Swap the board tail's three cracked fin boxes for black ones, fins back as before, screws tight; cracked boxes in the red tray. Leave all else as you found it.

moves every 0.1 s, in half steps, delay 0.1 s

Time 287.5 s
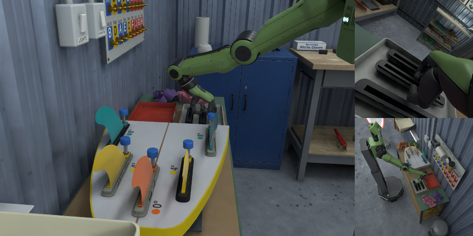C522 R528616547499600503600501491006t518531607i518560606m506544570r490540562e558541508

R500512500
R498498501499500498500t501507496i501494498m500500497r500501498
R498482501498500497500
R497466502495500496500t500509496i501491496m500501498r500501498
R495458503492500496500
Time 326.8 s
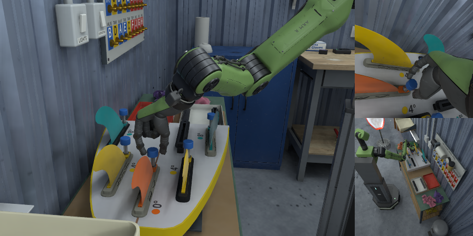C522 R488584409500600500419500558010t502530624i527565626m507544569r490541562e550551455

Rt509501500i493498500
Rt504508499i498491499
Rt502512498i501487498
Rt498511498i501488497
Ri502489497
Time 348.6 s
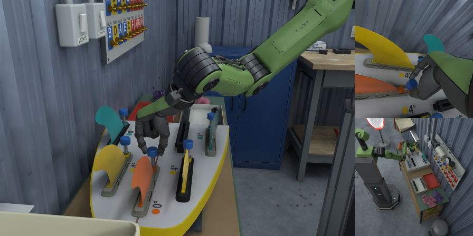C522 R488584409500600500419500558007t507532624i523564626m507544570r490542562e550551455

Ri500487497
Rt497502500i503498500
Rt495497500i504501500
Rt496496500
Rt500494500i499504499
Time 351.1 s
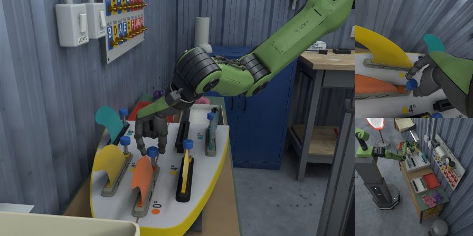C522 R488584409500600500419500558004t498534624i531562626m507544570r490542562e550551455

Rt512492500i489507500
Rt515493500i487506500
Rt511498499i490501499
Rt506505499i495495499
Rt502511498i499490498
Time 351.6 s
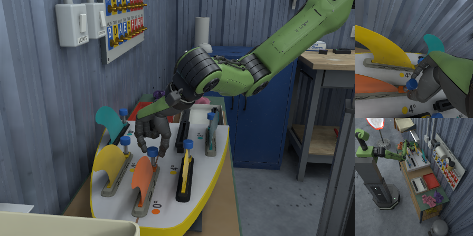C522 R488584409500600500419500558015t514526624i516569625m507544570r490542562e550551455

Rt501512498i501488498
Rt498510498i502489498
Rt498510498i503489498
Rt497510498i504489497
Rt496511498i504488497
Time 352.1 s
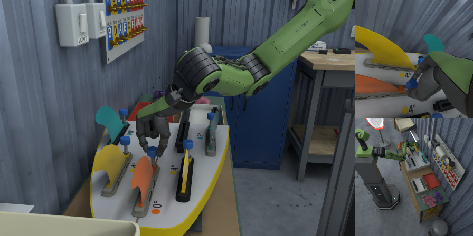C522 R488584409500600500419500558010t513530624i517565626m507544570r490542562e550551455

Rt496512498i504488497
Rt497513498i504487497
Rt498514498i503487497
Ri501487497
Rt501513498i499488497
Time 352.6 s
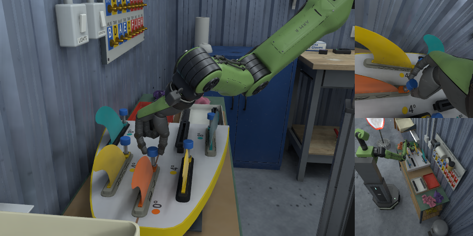C522 R488584409500600500419500558004t504534624i526562626m507544570r490542562e550551455

Rt497501500i503499500
Rt495498500i504501500
Rt496496500i503503500
Rt502494500i498505500
Rt509492500i491507500
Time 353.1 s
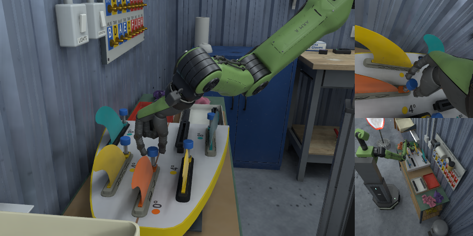C522 R488584409500600500419500558004t498534624i531562626m507544570r490542562e550551455

Rt514493500i486507500
Rt513496499i488503499
Rt508502499i494498499
Rt503508499i498491499
Rt501512498i500488498
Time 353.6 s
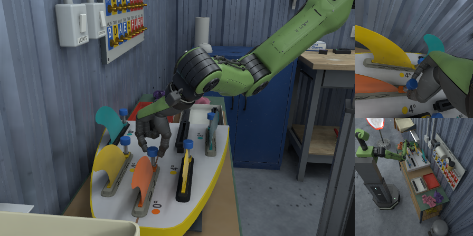C522 R488584409500600500419500558015t514527624i516568625m507544570r490542562e550551455

Rt498511498i501489498
Ri502489497
Rt498510498i504489497
Rt497511498i505489497
Rt497512498i505488497
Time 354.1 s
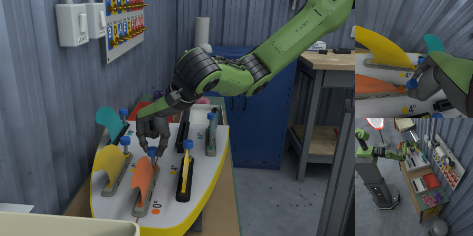C522 R488584409500600500419500558010t512530624i517565625m507544570r490542562e550551455

Rt497513498i504488497
Rt498513498i503487497
Rt499513498i502487497
Rt500513498i500487497
Rt496502500i502497500
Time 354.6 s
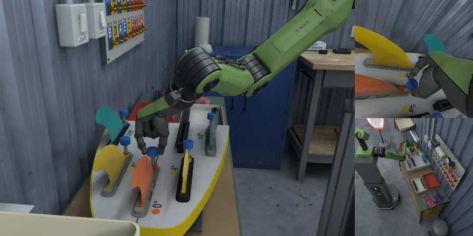C522 R488584409500600500419500558004t504534624i526562626m507544570r490542562e550551455

Rt495499500i503501500
Rt496497500i504502499
Rt500495500i501504499
Rt506493500i494507500
Rt513492500i488507500
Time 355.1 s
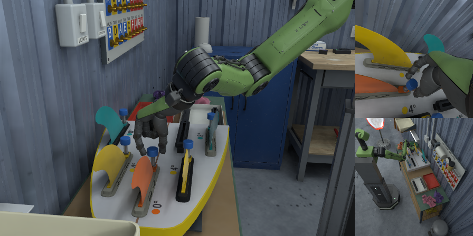C522 R488584409500600500419500558007t499532624i530564625m507544570r490542562e550551455

Rt514494500i486505500
Rt510499500i491500500
Rt505506499i496494499
Rt502511498i500488498
Rt501512498i501488498
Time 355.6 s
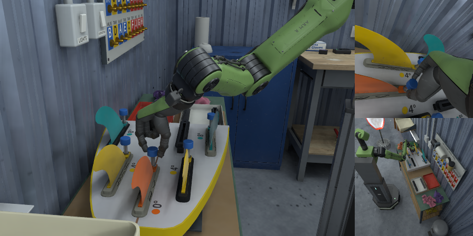C522 R488584409500600500419500558013t514528624i515567625m507544570r490542562e550551455

Rt498510498i502489498
Ri503489497
Rt497511497i504489497
Rt496512497i504489497
Rt496513497i504488497
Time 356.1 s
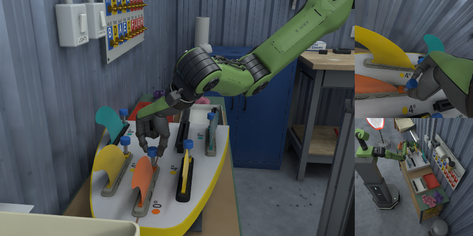C522 R488584409500600500419500558010t511530624i518565625m507544570r490542562e550551455

Rt497513498i504487497
Rt498514498i503487497
Ri501487497
Rt501513498i499488497
Rt496500500i503499500
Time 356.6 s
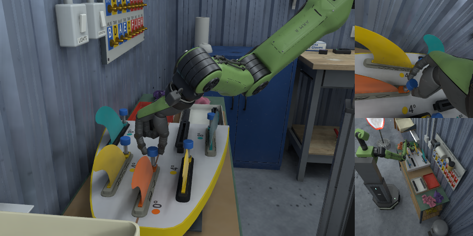C522 R488584409500600500419500558003t503534624i527561626m507544570r490542562e550551455

Rt494498500i504502500
Rt497496500i502503500
Rt503494500i497506500
Rt511492500i490508500
Rt514493500i486507500
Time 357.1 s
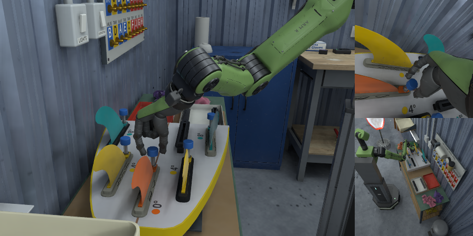C522 R488584409500600500419500558007t499532624i530564626m507544570r490542562e550551455

Rt512497500i489502500
Rt507503499i495496499
Rt503509498i499490498
Rt502512498i501488498
Rt498511498i501489498
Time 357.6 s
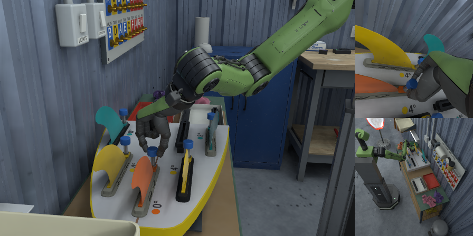C522 R488584409500600500419500558012t515529624i516566625m507544570r490542562e550551455

Ri502489498
Rt497510498i503489497
Rt496511498i504488497
Rt496512498i505488497
Rt497513498i505488497
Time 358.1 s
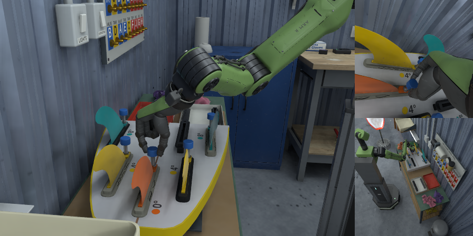C522 R488584409500600500419500558009t510530624i519565626m507544570r490542562e550551455

Rt498514498i503487497
Rt499514498i501487497
Ri500487497
Rt497501499i503498499
Rt495498500i504501500
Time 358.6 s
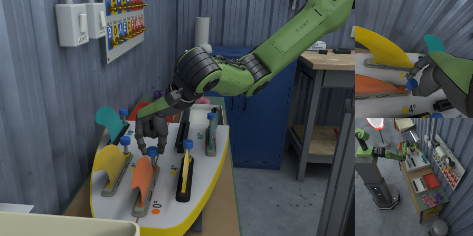C522 R488584409500600500419500558001t502536624i528560626m507544570r490542562e550551455

Rt496497500i503503500
Rt500495500i499505500
Rt508493500i493507500
Rt513492500i487507500
Rt514494500i487505500
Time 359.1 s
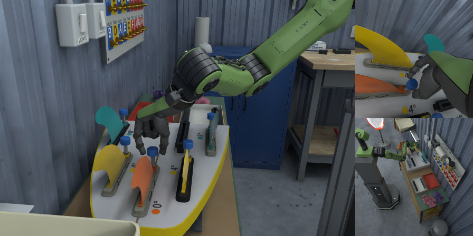C522 R488584409500600500419500558014t506528624i524568626m507544570r490542562e550551455

Rt509500499i492499499
Rt504507499i497492499
Rt502512498i500488498
Rt498511498i501488498
Rt498510498
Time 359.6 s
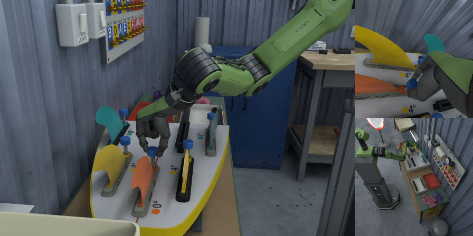C522 R488584409500600500419500558010t514530624i515566625m507544570r490542562e550551455

Rt498510498i503489497
Rt497511498i504489497
Rt496512498i505488497
Rt496513498i505488497
Rt497513498i504487497
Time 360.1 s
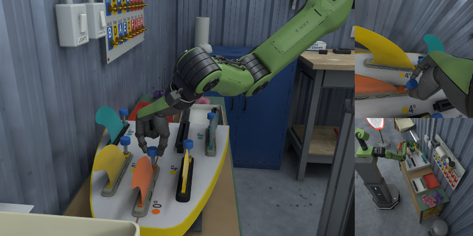C522 R488584409500600500419500558009t509531625i521565626m507544570r490542562e550551455

Rt498514498i502487497
Ri500487497
Rt496502499i502497499
Rt496499499i503500499
Rt495498500i504501500
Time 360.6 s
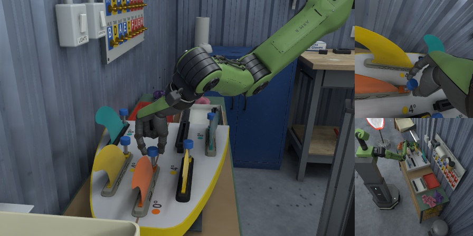C522 R488584409500600500419500558003t501535624i528561626m507544570r490542562e550551455

Rt498496500i501503500
Rt505494500i496506500
Rt512492500i489508500
Rt515493500i487506500
Rt511498500i490501500
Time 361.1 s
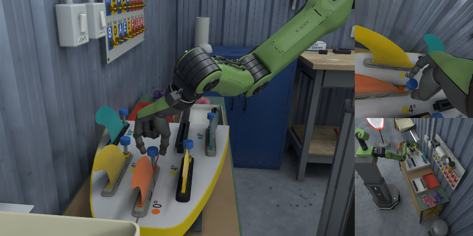C522 R488584409500600500419500558016t509526624i520569626m507544570r490542562e550551455

Rt506505499i495495499
Rt502511498i499489498
Rt501512498i500488498
Rt499510498i502489498
Rt498510498
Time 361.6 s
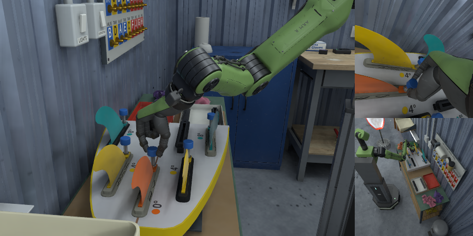C522 R488584409500600500419500558010t514530624i515566625m507544570r490542562e550551455

Rt497510498i504489497
Rt496511498i504488497
Rt496512498i505488497
Rt497513498i504487497
Rt498514498i503487497
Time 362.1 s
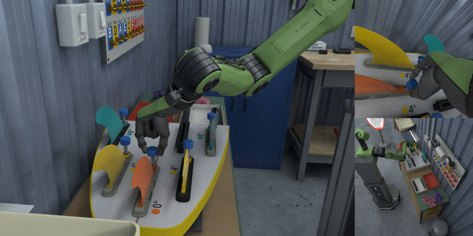C522 R488584409500600500419500558008t508531624i522564626m507544570r490542562e550551455

Rt499514498i501487497
Ri500487497
Rt502507499i499492498
Rt499501500i501498499
Rt496497500i504502499
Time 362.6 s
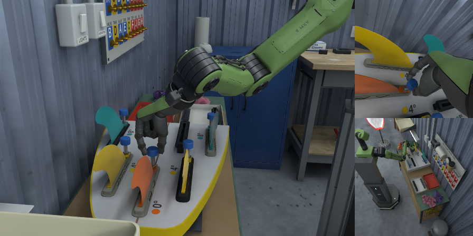C522 R488584409500600500419500558001t501536624i528560626m507544570r490542562e550551455

Rt497496500i502503500
Rt502493500i497506500
Rt510492500i490508500
Rt514493500i486507500
Rt499500500i501499500
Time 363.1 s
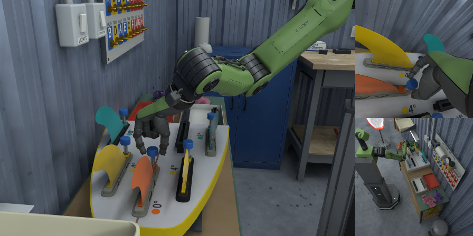C522 R488584409500600500419500558013t506528624i524568625m507544570r490542562e550551455

Rt501500500i499499500m500500502r500500501
Rt506498500i494501500m499499504r500499504
Ri492502500
Rt505507500i495497500
Rt502506500i499495500
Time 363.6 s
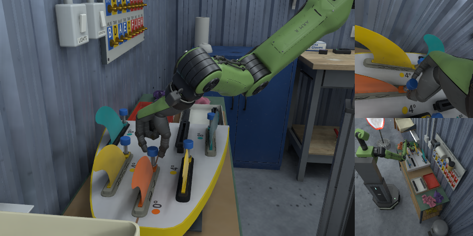C522 R488584409500600500419500558014t514527625i515569626m506543574r490541566e550551455

Rt501506500i500494500
Rt501503499i500497499
Rt501508498i501493498m500500499r500500499
Rt501511497i501490497m500500497r500500497
hold
Rt501510497m500500497r500500497
Rm500500497r500500497
Rm500500497
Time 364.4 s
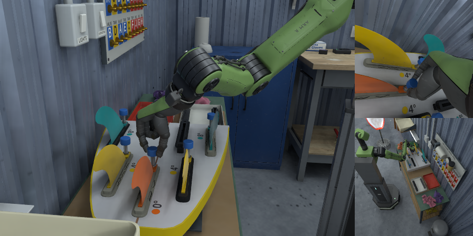C522 R488584409500600500419500558010t514530625i515566625m506543571r490541563e550551455

Rm500500497r500500497
hold
Rm500500497r500501497
hold
Rm500500497r500501498
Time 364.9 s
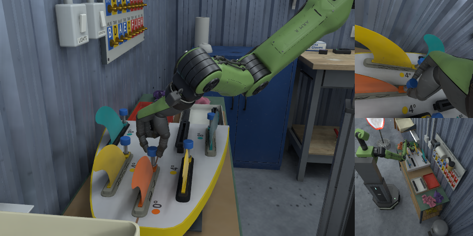C522 R488584409500600500419500558010t514530624i515566625m506544566r490541558e550551455

hold
hold
Rm500501499r500501499
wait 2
Rt501506499i501494499m500500501r500499501
Rt500497500i500503500m500499502r500499502
Rt500495500i500505500m500499503r500499503
Rm500500503
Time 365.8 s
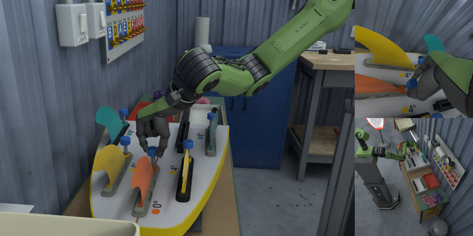C522 R488584409500600500419500558013t514528625i515568626m506544564r490542557e550551455

Rm500500503r500500502
Rr500500502
Rt500501500i500499500m500500502
Rt500504499i500495499
Rt501510499i501490499r500500501
Rt501513498i501487498m500500501
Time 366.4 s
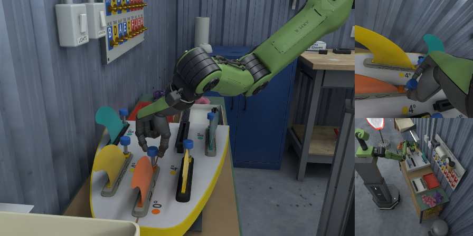C522 R488584409500600500419500558012t515529624i515567625m506544568r490542561e550551455

Rt499511498i502489498
Rt498511498
Rt497511497i503489497r500500501
Rt497511497i504489497m500500501
Rt496512497i504488497
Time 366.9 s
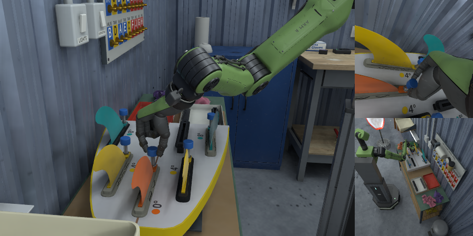C522 R488584409500600500419500558009t512530624i517566625m506544569r490542562e550551455

Rt496513498i504487497
Rt497514498i503487497
Rt499514498i503487497
Rt501514498i501487497
Rt497503500i503497500
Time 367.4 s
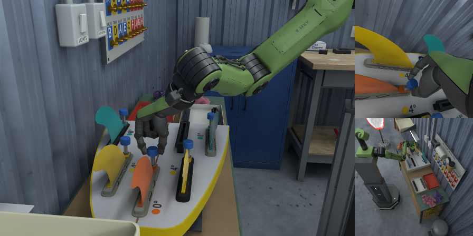C522 R488584409500600500419500558003t503535624i526562626m506543570r490542562e550551455

Rt495499500i503501500
Rt495498500i503502500
Rt499496500i500504500
Rt506493500i494507500
Rt513492500i489507500
